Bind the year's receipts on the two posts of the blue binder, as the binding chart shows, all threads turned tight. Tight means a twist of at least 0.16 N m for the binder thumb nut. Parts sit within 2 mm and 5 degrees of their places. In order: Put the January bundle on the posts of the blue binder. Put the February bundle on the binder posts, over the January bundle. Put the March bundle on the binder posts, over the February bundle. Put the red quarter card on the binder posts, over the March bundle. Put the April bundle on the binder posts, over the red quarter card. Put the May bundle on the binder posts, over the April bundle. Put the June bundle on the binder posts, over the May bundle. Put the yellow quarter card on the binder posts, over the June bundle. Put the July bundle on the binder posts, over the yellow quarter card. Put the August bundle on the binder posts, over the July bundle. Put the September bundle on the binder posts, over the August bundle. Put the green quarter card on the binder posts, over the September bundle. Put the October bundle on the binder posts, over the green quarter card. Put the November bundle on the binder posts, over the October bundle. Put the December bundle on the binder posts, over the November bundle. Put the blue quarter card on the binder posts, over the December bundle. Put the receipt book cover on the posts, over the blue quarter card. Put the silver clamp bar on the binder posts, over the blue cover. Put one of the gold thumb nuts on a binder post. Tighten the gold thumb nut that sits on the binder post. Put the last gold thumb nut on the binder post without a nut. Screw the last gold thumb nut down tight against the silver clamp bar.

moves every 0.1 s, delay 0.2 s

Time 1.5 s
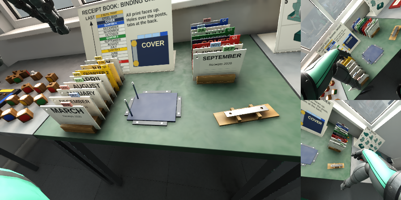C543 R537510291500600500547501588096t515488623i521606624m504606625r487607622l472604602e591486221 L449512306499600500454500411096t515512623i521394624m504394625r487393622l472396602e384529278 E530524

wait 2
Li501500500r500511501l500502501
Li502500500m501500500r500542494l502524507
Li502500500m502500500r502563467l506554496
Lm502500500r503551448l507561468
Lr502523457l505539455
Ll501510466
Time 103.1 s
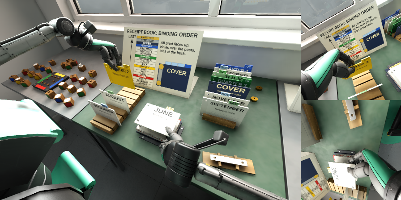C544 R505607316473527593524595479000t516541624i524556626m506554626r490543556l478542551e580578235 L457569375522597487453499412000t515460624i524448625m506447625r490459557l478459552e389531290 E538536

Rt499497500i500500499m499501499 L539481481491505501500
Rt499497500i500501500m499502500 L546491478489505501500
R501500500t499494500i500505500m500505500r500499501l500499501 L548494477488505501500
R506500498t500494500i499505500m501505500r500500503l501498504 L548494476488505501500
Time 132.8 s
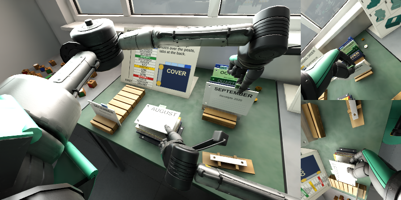C544 R505604316472524593526595484000t516541624i523555625m507553625r490542556l478542551e581573238 L562572330500600500454500411000t515460624i524447625m506446625r490459557l479460552e467529329 E538536

Rt499498500i500501499m500501499 L464471513488505502500
Rt499498500i500502500m500502500 L453483517484507502500
Rt500498500i500502500m500503500 L449488518483508501500e453505500
R503500499t500494500i500504500m500506500r500500503l500500502 L449490517483508501500e455505497
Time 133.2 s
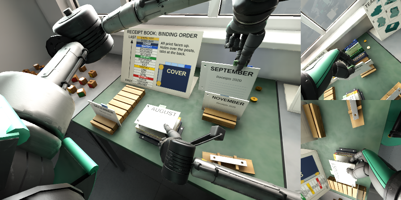C544 R504604317473526592528594481002t516539624i523556625m507554625r490542556l478542551e580572240 L555555332500600493451494413000t515460624i524447625m506446625r490458556l478458551e459524329 E538536

R510500497t500496500r500499504l500499503 L449490516482508502500e461505495
R515501496m500505500r500497504l501497504 L454491515484508502500e468504494
R516502496t500499500r500499505l501498505 L463493513487507502500
R515502497r500499505l500500503 L475496508491504502500
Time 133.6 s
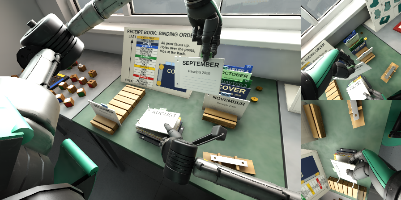C544 R506604316473527592528594481011t516534624i523561625m507559625r490542559l478541553e582572239 L531549338495594467441470425000t514460624i524447625m506446625r490457556l478458551e440527328 E538536

R515501497m500499500r500500504l500500503 L489498504
R511497497503500499500
R506491498507499496500r500500502l500500502
R501486499511498494500r500500501
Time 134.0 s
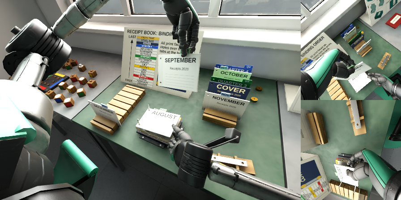C544 R512605315473527592528594481014t516533624i523562625m507562625r490540564l478540557e587571234 L520547341491589455437460434000t514460624i524447625m506446625r490457556l478458551e434528326 E538536

R500482499514497492500
R501481499516497491500
R503481500516498491500
R506481501517498492500t499499500m500501500
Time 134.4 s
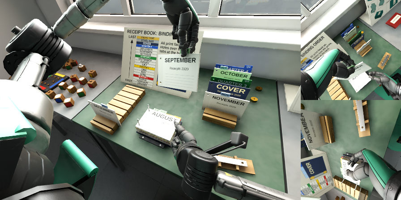C544 R514599315471515595536593496013t516533624i523561625m507561625r490540566l478540559e589570234 L520547342491589455437460434000t514460624i524447625m506446625r490457556l478458551e434527327 E538536

R509482502517497492500
R511484502516497491500t500498500i500501500
R513484503516497491500
R514484503516497491500m500501500
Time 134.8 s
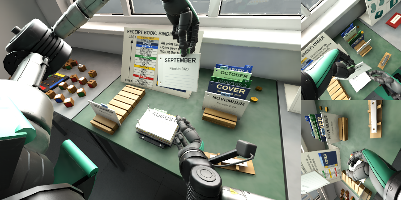C544 R516591315468496595547586520014t515532624i523561625m507562625r490540566l478540559e592567232 L520547342491589455437460434000t514460624i524447625m506446625r490457556l478458551e434527327 E538536

R514485503516497492500
R515485504517497492500i500501500m500501500
R515485504517497491500
R515484504516497491500t500499500i500501500m500501500
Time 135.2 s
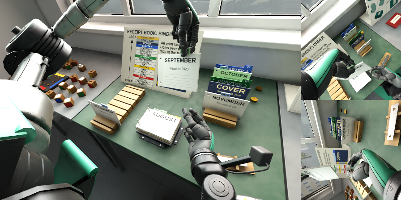C544 R522583316462478590556572541017t515531624i523562625m507563625r490540566l478540559e596564229 L520547342491589455437460434000t514460624i524447625m506446625r490457556l478458551e434527327 E538536

R515484504516497491500
R513486503515497492500i500501500
R511489503512498494500
R507492502508499496500
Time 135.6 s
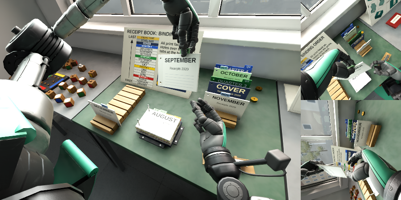C544 R528576318454463581562552559018t515530624i523563625m507564625r490540566l478540559e600562225 L520547342491589455437460434000t514460624i524447625m506446625r490457556l478458551e434528327 E538536

hold
Li497512495
hold
hold
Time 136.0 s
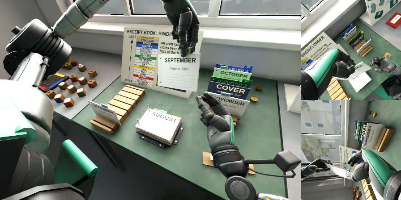C544 R531572319450457575564540566019t515530624i523564625m507564625r490540566l478540559e602561223 L520547342491589455437460434000t514460624i524447625m506446625r490457556l478458551e434527327 E538536

R495493505499502499500
R489488510498504499500t500501500i500499500m500499500
R488487513498503499500t500504499i500498499m499498499
R490491512t500501500i500498500m500499500
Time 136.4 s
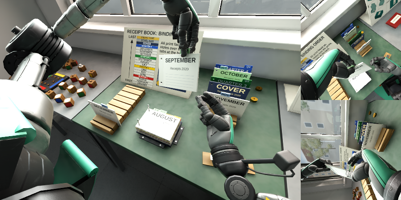C544 R530572320451457576565540565019t515530624i523564625m507564625r490540566l478540559e601561224 L520547342491589455437460434000t514460624i525448625m506446625r490457556l478458551e434528327 E538536

R493493511t500501500i500499500m500499500
R494495509t501507498i500497499m500497499r500500498l501500498
R496496506t500502501i500497501m500497501r499500500l501499500 L500499499
R498497503i500497501m500497501r500500501
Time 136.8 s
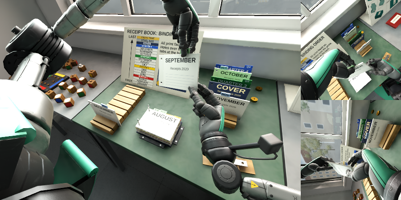C544 R526567325452459578567541563016t515532624i523562625m507562625r490540566l478540559e598560230 L520547342491589455437460434000t514460624i525448625m506446625r490457556l478458551e434527327 E538536

R499498501t499499502i500497501m500497501r500500501l500500501
Rt500503501i500494500m500495500
R500500500t500505500i500494500m500495500
Rt500506500i500493500m500495500
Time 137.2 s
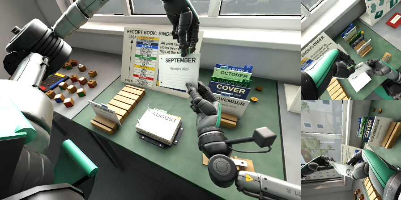C544 R525566327452459578567541562010t515534625i523559626m506559625r490540566l479539559e596560232 L520547342491589455437460434000t514460624i525448625m506446625r490457556l478458551e434527327 E538536

Rt500506500m500495500
Rt500507497i499496498m500497498 Lt503484494i497509496m500508496
Rt501516493i498493496m499494496r500500497l500500498 L500499500t501494498i499503499m500503499
Rt503524489i497489495m499490494l501500497 L500498501t500501500i500499500m500499500
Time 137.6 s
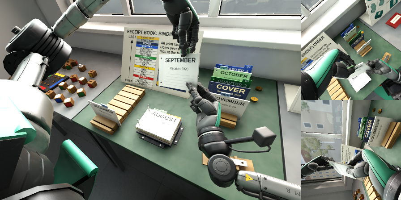C544 R525566327452459578567541562001t515537626i524553627m507554626r490540566l479539559e596560232 L520547342491589455437460434000t514460624i525448625m506446625r490457556l478458551e434527327 E538536

Ri497489495r500500497 L500496502t500501500i500499500
R500502498i497488495r500500497l501501498 L501493503t500499500
R497510494498500502500r500500497l500500498 L504485508t500499500
R494517490495501505500r500500497l500500498 L510479514502499500500t500503500i500496500m500496500
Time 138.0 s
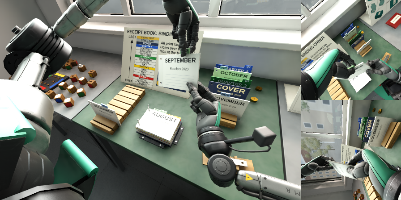C544 R525566327452459578567541562000t515540624i524553626m507553625r490540564l479539557e596560232 L520546342491589455437460434002t515462624i525446625m506445625r490457556l478458551e434527327 E538536

R489517489490501509500r500500497l500500498 L523493516506498499500t500505500i500492500m500494500r500501502l500501501
R486514490485501513500 L536514515510496499500i499493500r500502506l501502505
R485512492482501516500m498490495r500501497l500501498 L542526513511495499500r500502504l500502504
R484511493481501516500 L543529512512495499500r500503504l501502504
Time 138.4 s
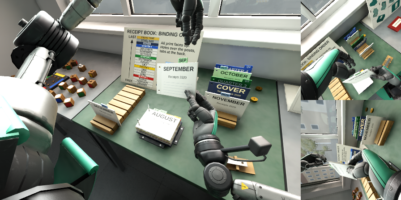C544 R522572324456462581564550558000t515539624i523553626m507553625r490540560l479540554e595564231 L525541347492590458437463432008t514465624i525443625m506441625r490457556l478458551e441525328 E538536

R484510493482501516500 L543530512512496499500r500502504l500501504e527503502
R484511492482501516500r500501499l500501499 L543529512512495498500e528503501
R485511492482501516500 L543529512513495498500l500499503e531505500
R485511493482500516500 L543530512513495498500r500499502l501500502e532507498
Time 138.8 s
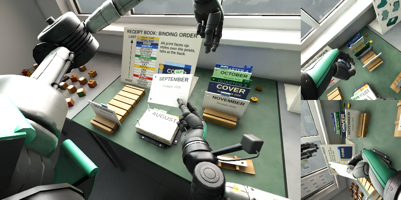C544 R516578321465476590550577540000t515539624i523553626m506553625r490541557l478541552e592567232 L543552354495596472442474423014t515467624i524439625m506439625r490461562l479461556e453526329 E538536

R485510493482500516500r499501499 L544530512513495498500
R485511493482501516500 L542530512512495498500
R485514494482501515500 L536536509510496498500
R486517495484501514500 L527541507508497499500
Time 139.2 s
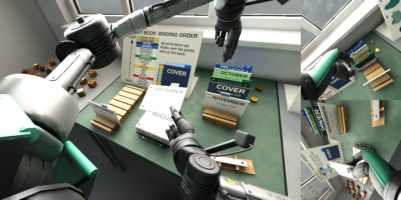C544 R510584318470493595529594516000t515539624i523553626m506553625r490542556l478542551e588570234 L562565360498599489448489415014t515467625i524439625m506439625r490460565l479461560e467529328 E538536

R491521496490500509500 L515540504505499499500
R497523498 L505533501e503512499
R500516499 L500519500
hold
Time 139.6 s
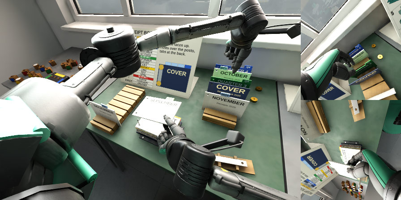C544 R504592315471508595510599495000t515539624i523553626m506553625r490542556l478542551e585574234 L573581363499600499452498413014t515467625i524439625m506439625r490460566l479461560e478535326 E538536

hold
hold
R500503500501500501500 L499510501501499500500
R500506501 L498519502501498500500
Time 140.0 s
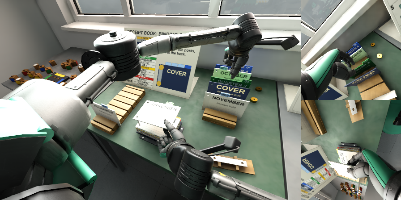C544 R504596315471508595510599494000t515539624i523553626m506553625r490542556l478542551e585575233 L574586364500600499452500413014t515467625i524439625m506439625r490460566l479461560e478537326 E538536

R499508500501500501500 L498522502
R499507500502500502500 L499519501
R500507500 L499515501
R500507500 L500512500500499500500t500497500i500502500m501502500
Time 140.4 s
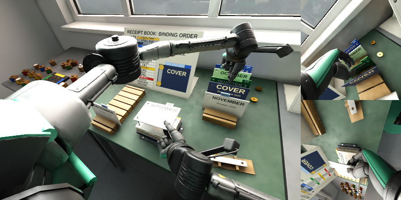C544 R504598315471507595509599495000t515539624i523553626m506553625r490542556l478542551e585577232 L573592364500600500453500412014t515467625i524439625m506439625r490460566l479461560e477540326 E538536

R500507500 L500507500t500494500i500505500m501504500
R500506499 L500504500m500504500
R500503499 Lt500495500i500505500m500505500
Lt500495500i500505500m500505500
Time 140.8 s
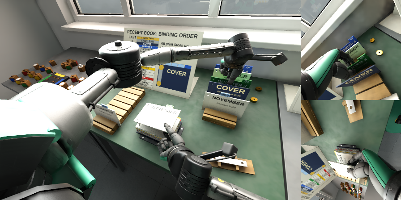C544 R504602316471505595507600497000t515539624i523553626m506553625r490542556l478542551e585578230 L573598365500600500454500411009t515465625i524441625m507440625r490460566l479461560e478542326 E538536

Lt500495500i500505500m500505500
Lt500498500i499501500m500501500
Lt501489496i498504498m499503498r500500499l500500499
Lt502481492i498508497m499507496r500500497l500500497
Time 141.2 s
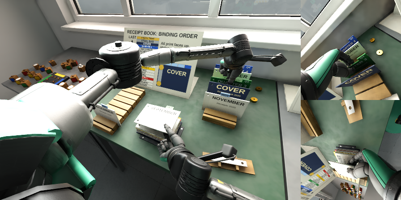C544 R504603315471506595508600497000t515539624i523553626m506553625r490542556l478542551e585578230 L573598365500600500454500411000t515461625i524446626m507445626r490460566l479461560e478542326 E538536

Lt503476489i498511495m499511494
Lr500500497l501500497
R500500500500500499500 L500498499i497512495r500500497l501499497
R500501502498500496500 L500489499m499511494
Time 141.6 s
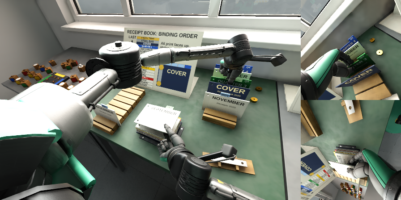C544 R504603315471506595508600497000t515539624i523553626m506553625r490542556l478542551e585578230 L573598365500600500454500411000t515459624i524446626m506445625r490460564l479461558e478542325 E538536

R500502503496500493500 L500478500r500500497l500500498
R499501503493500491500 L499468500r500500497l500500498e498484502
R499501504490500491500 L499462500e498481502
R499499503490500492500 L500456500e500480501
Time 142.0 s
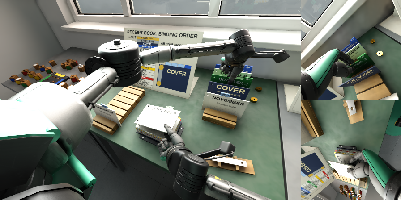C544 R504603316471510595513599494000t515539624i523553626m506553625r490542556l478542551e584577232 L573594365500600500454500411000t515458624i524446625m507446625r491460560l479460554e478541326 E538536

R499498503492500495500t501516494i498490496m500493496r500501500 L500451500r499499499l500499498e500479499
R499499503495500497500t500505499i499496499m500497499 L497448499499500500500
R498500503t500499500i500500499m500501500r500499500 L491450497498501500500
Rt500498500i500501500r500499500 L477465493494502501500r500499499l500499499
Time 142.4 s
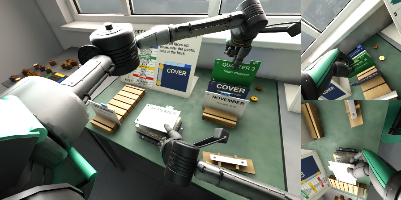C544 R504603316473524593523596482000t516540624i524554626m506553625r490542556l478542551e581573238 L573578364500600500454500411000t515458624i524446625m507446625r491460558l479460553e477532326 E538536

Rt500498500i500501500m500502500 L463477490491504501500
Rt500498500i499502500m500502500 L454486488489505501500
R500500500t500494500i500506499m500506500r500500501l500499501 L451491485487506501500r500498499e455499506
R506500498i500506499m500506500r500499502l500498504 L451493483487506502500
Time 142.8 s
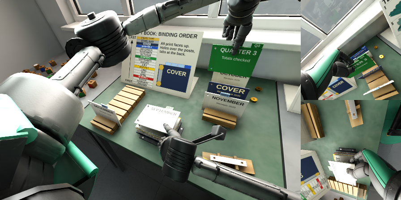C544 R504604317473527592524595480003t516537624i524556626m506555625r490541556l478542551e580573239 L564560361500600493451494413000t515458624i524446625m507446625r490459556l478459551e469527328 E538536

R513501497t500497500i500504500m500506500r500499506l500499503 L452493484487505502500
R516502496i500501500m500506501r500499504l501498504 L452493484487505502500
R516502496m501506501r500500503l501498503 L452494485487506502500
R515501497m501505501r500500502l501499503 L451493485487506501500
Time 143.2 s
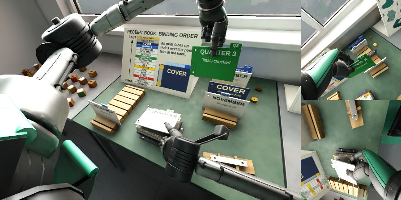C544 R507604316473527592525595479013t515532624i524562625m506558624r490540559l478540554e582573238 L543555354497597477444480420000t515458624i524446625m507446625r490457556l478459551e451528330 E538536

R514499497501500500500m501502501r500500502 L453493485487506501500
R508494498505499497500t499500500m500498500r500500502 L460494487489505501500
R503488499510498494500r500500502l500500501 L470496490492503501500
R501484499513498493500r500500502l500500501 L484498495495502501500
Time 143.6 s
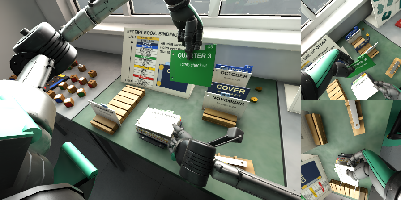C544 R513604315473527592524595480016t516532624i524561625m507565626r490540563l479538558e587572234 L523552347494592461438466429000t515458624i524446625m507446625r490457556l478459551e434530327 E538536

R501482499515498492500m500499500r500500502l500500501 L495500498
R502480500517497491500
R504481500517497490500t500499500
R507482501516497491500
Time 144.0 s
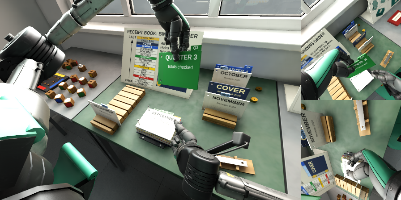C544 R514599315472515595533594494014t515532624i524561625m507562625r490540565l478539559e589570233 L515551344492589455436461434000t515458624i524446625m507446625r490457556l478459551e429530325 E538536

R510483502517497491500i500501500m500501500
R512484503517498491500
R514485503517498491500t500499500i500501500
R515485503516497491500i500501500
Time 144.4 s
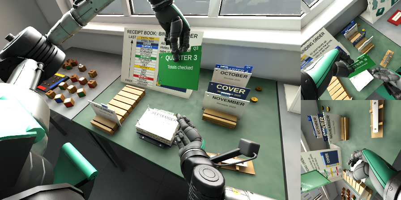C544 R517589315468494594547586522015t515531624i524562625m507562626r490540566l478539559e592567232 L515551344491589455436460434000t515458624i524446625m507446625r490457556l478459551e429530325 E538536

R515485503516497490500i500501500m500501500
R514485504517497490500
R514485504517497491500t500499500i500501500
R515485504516497491500
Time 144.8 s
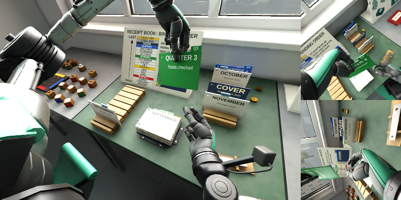C544 R522582317462476589556571543017t515531624i524563625m507563626r490540566l478539559e597565228 L515551344491589455436460434000t515458624i524446625m507446625r490457556l478459551e429530325 E538536

R515486504516497491500i500501500m500501500
R513488503514498492500
R509491502510498494500
R505494501506499497500
